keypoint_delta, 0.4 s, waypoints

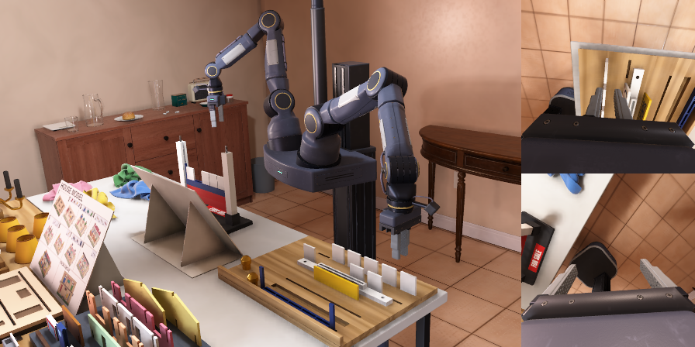R -218 440 2258, 0 100 0, 19 0 98, 110. L 318 612 1226, -1 100 1, -79 0 -62, 20. Base. Camera 737, -2 29 96, 100 7 0

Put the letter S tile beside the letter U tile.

R500500500500499500500499500 L518537485502500500502500500 B500500500
